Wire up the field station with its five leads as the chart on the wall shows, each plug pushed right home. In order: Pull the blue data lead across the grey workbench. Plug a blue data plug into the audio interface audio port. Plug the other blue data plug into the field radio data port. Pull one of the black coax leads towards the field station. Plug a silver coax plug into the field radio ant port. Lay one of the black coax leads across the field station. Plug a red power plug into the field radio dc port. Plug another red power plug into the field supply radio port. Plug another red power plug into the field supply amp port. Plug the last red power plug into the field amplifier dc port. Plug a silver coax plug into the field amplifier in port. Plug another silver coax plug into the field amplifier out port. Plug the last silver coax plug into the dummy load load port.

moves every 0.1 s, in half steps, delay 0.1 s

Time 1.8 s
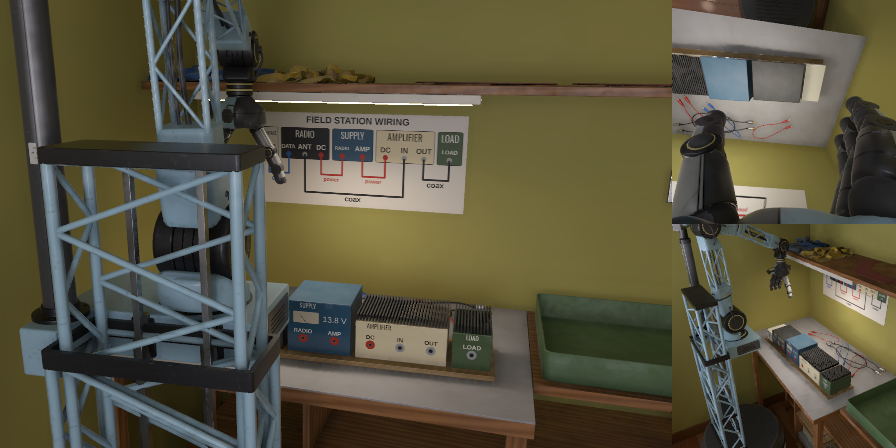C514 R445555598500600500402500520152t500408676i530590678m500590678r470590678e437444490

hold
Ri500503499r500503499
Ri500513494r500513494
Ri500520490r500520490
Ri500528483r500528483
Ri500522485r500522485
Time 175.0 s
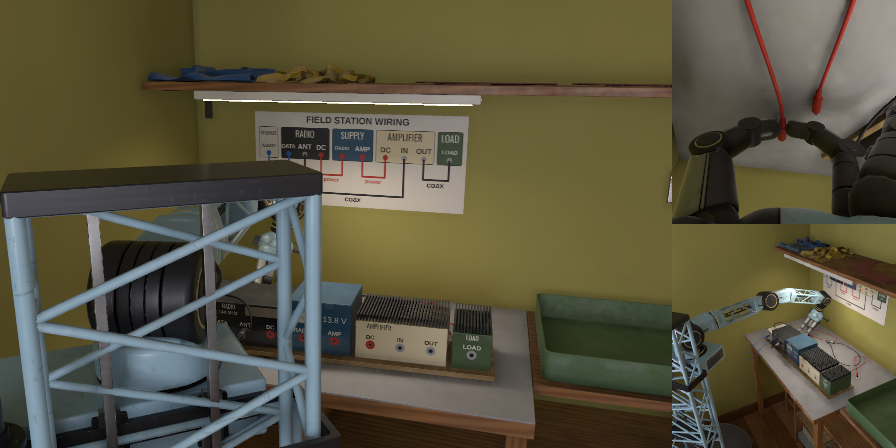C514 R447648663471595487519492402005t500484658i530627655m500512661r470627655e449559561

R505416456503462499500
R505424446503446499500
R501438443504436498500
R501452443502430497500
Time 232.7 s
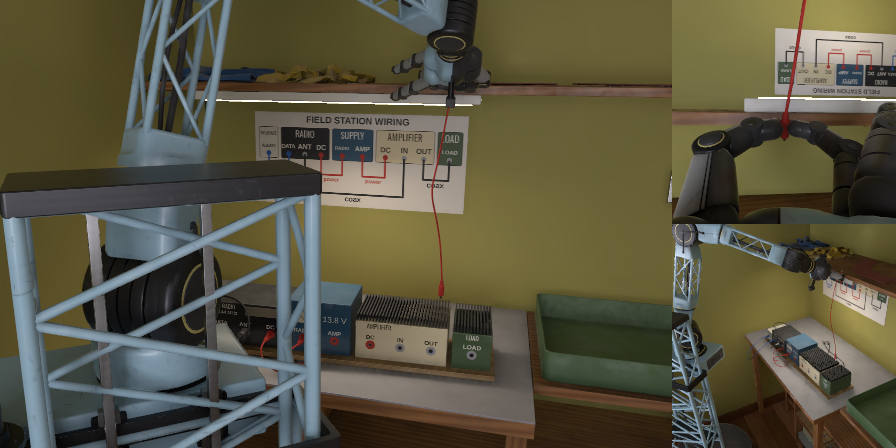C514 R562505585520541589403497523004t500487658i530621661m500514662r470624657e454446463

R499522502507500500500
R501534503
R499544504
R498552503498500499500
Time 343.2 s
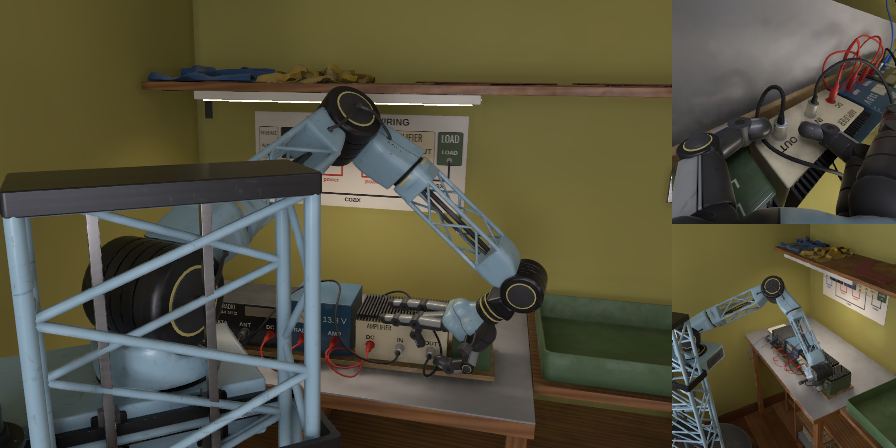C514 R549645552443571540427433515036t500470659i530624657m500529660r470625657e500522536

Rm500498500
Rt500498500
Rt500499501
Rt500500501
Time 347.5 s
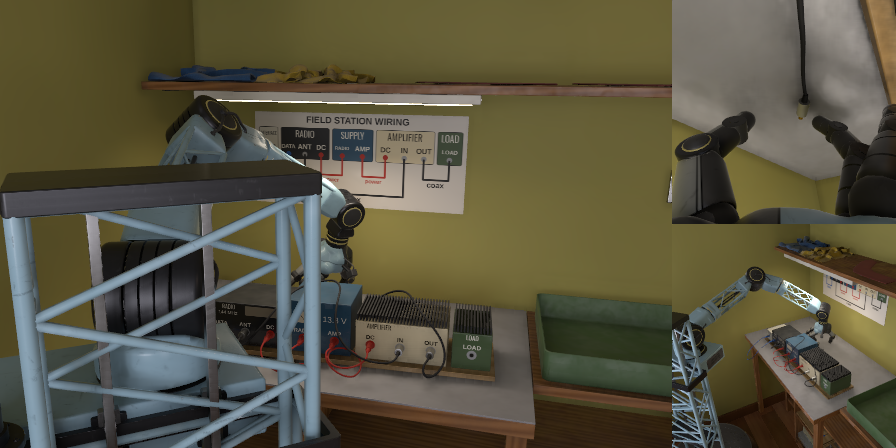C514 R491647644480595524417496445078t500448676i530624657m500550678r470625657e432527555

R501506491497506498500
R501504491496506499500
R501506491496504499500
R501508496498502499500
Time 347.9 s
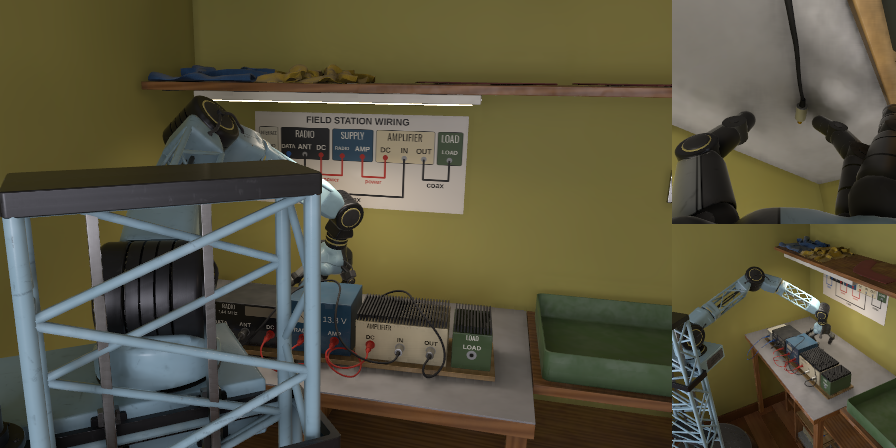C514 R491648641482596522414496449078t500448676i530624657m500550678r470625657e430528555

R498510499
R500512500
R501512498
R500510500
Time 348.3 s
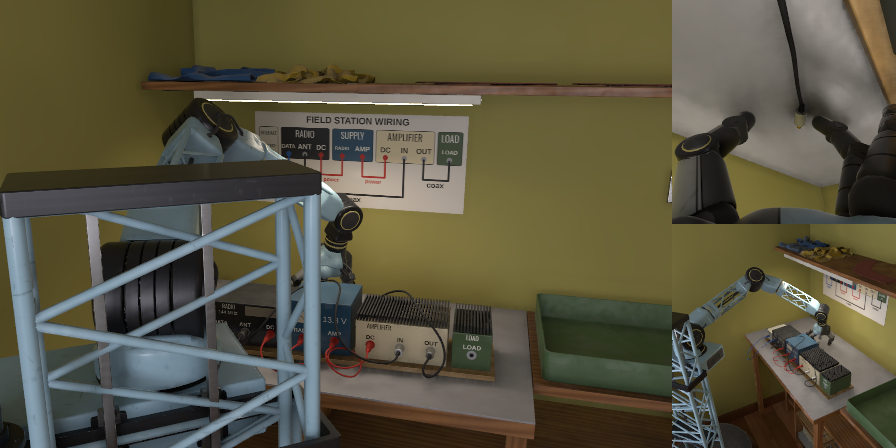C514 R491650641482596522414496449078t500448676i530624657m500550678r470625657e430529556

R500510500
R500512500
R500500500
R498498499
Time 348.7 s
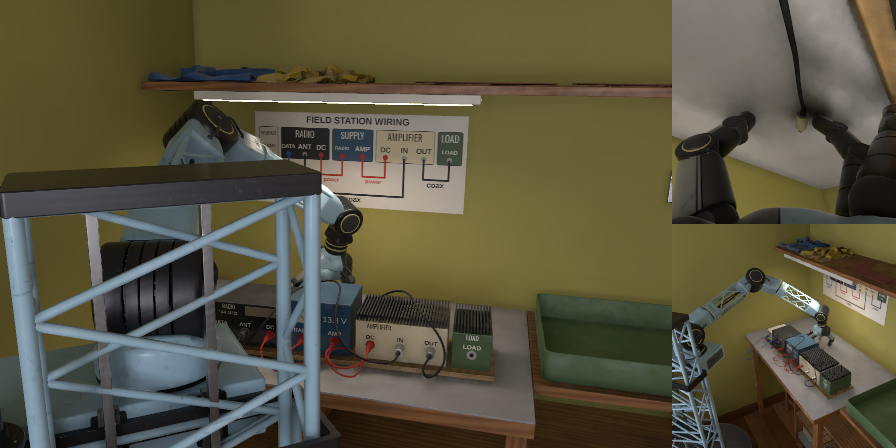C514 R492652641483596523414496449077t500449676i530624657m500550678r470625657e430530556

hold
hold
hold
hold
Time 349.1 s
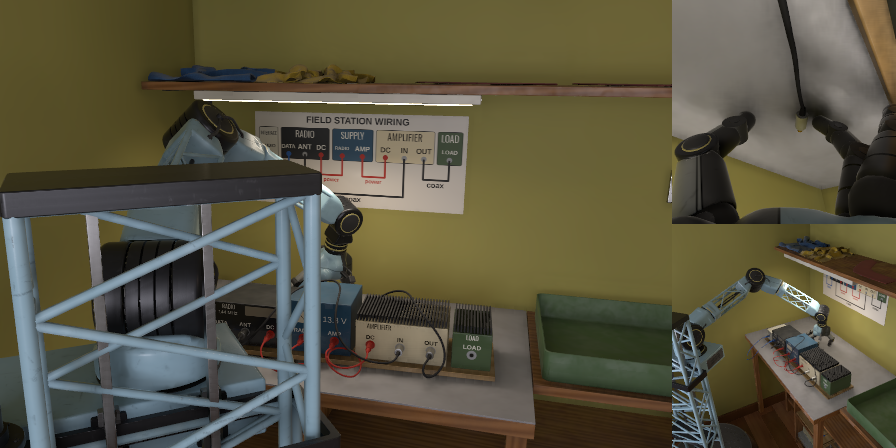C514 R491651641482596522414496449078t500448676i530624657m500550678r470625657e430529556

R505498503
R510498507
R518498512
R525500516
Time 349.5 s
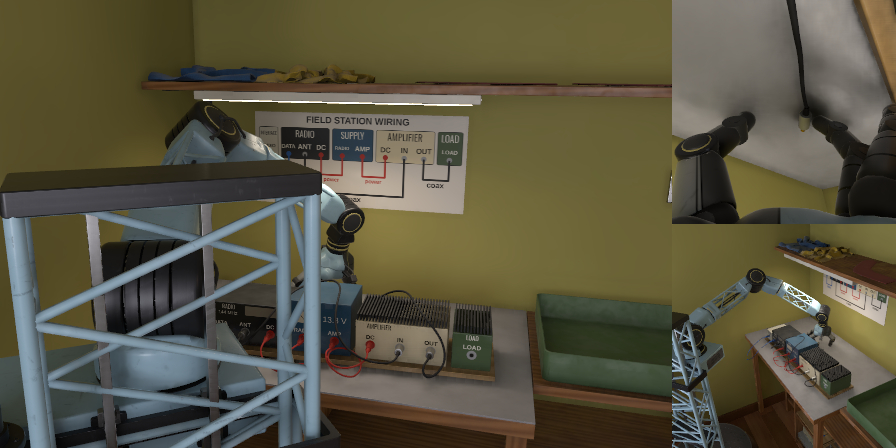C514 R494651643482596522414496449078t500448676i530624657m500550678r470625657e432531556

R530500520
R532500521
R529498521
R528500519
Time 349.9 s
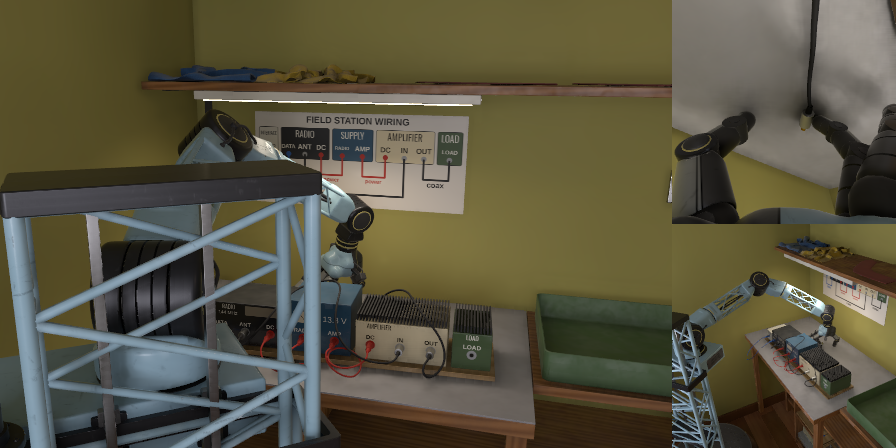C514 R499651646482596522414496449078t500448676i530624657m500550678r470625657e437534558

R522500514
R514498507
R505498503
R502500501
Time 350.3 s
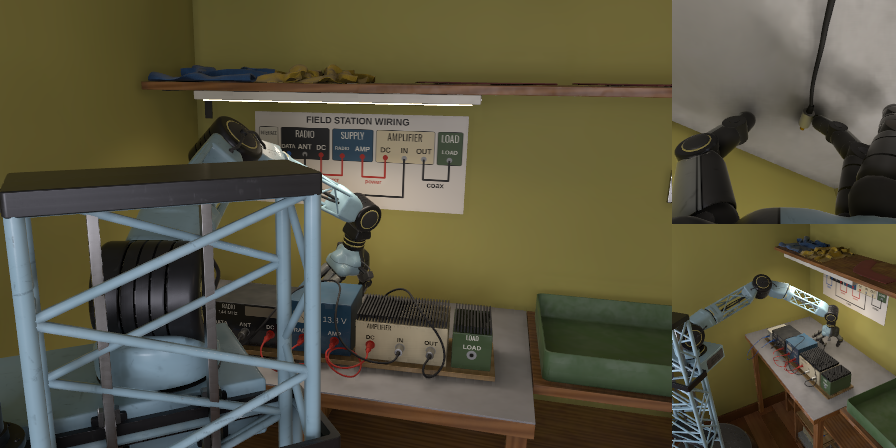C514 R503651649482596522414496449078t500448676i530624657m500550678r470625657e442537558

hold
hold
R497500498500502500500t500502500m500498500
R491500496500504500500t500505496m500495497
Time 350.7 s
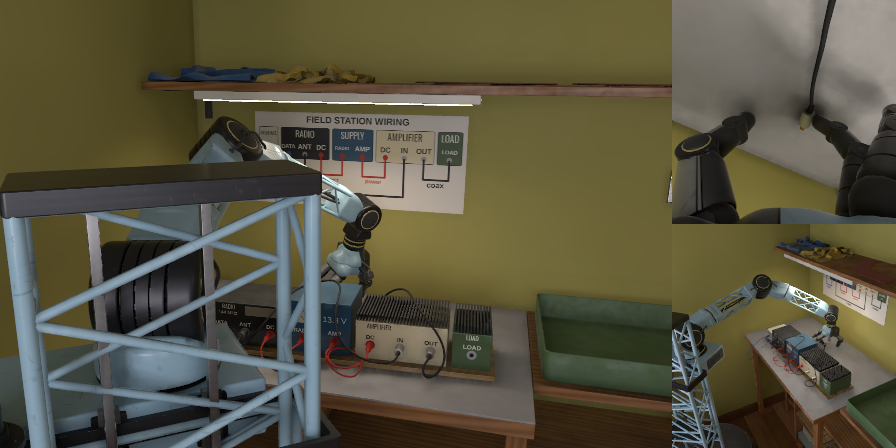C514 R504651649482596522414496450078t500448676i530624657m500550678r470625657e442538558

R486500493502506501500t500509491m500491492
R479498489503506499500t500511486m500490487
R475498486503508499500t500511485m500490485
R474498488502510501500t500510489m500490490
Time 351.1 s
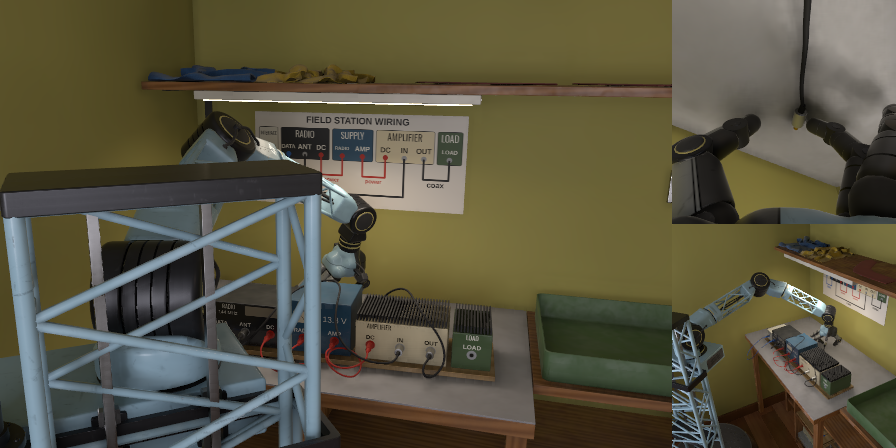C514 R499651647484596525411497454053t500461664i530624657m500537665r470625657e436534557

R478500490502508501500t500507494m500490495
R484498492502506501500m500491499
R486498493502504501500t500503500m500495500
Rt500503501m500497500
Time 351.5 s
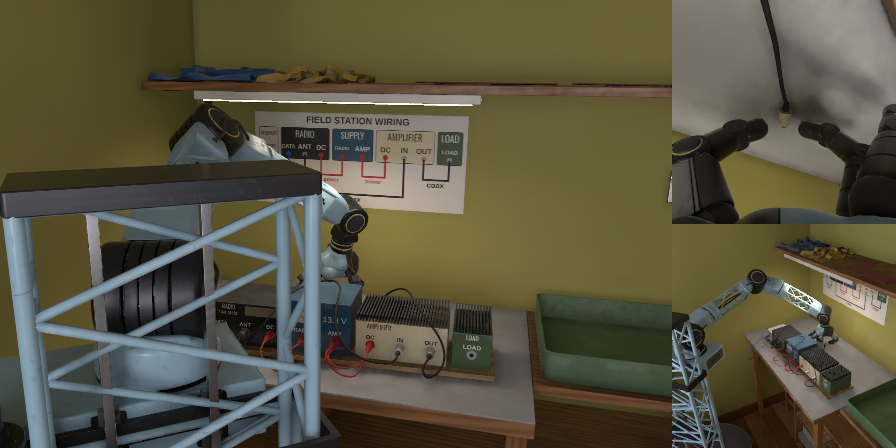C514 R496651645484595527409496459035t500468656i530624657m500527660r470625657e433531557

R498502499t500493504
R498500499t500503499i500497503m500490496r500497503
Rt500502500i500500499m500499500r500500499
Rt500505499m500498500r500499500
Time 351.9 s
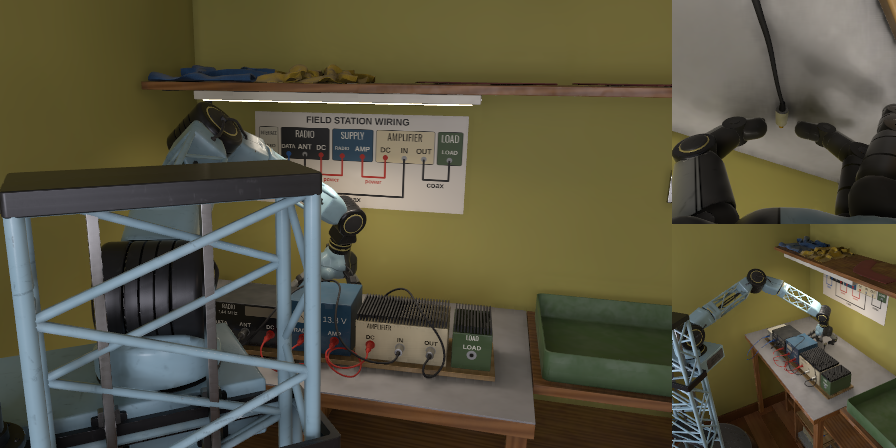C514 R495651645484595527409496459028t500469658i530624658m500521658r470624658e432530556

Rt500504501m500504502r500501499
Rt500503500i500503497r500503497
R500500500i500503497r500503497
R502504501499502502500i500503497r500505496
R502510501m500501500r500503497
